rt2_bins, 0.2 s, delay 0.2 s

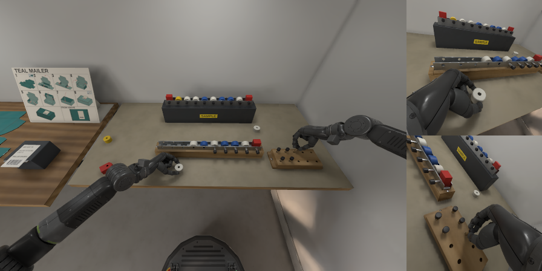R 495 -429 78, -2 5 -100, 87 49 0, 6, tips 16 36 123, 24 57 125, 6 56 125, -10 40 62, -21 39 56. L 418 113 28, 0 -74 -67, -100 1 -1, 17, tips 15 -23 124, 16 -67 125, 7 -43 71, -10 -40 63, -21 -39 57. Base. Head 0 45. Camera 91 -1 586, 68 0 -73, 0 -100 0

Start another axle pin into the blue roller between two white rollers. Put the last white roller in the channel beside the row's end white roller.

0 126 134 144 120 119 137 255 128 128 128 128 128 128 128 128 128 128 128 126 128 128 127 131 127 137 147 112 106 249 128 128 128 128 128 128 128 128 126 128 128 127 128 128 127 128 128 128 128 128
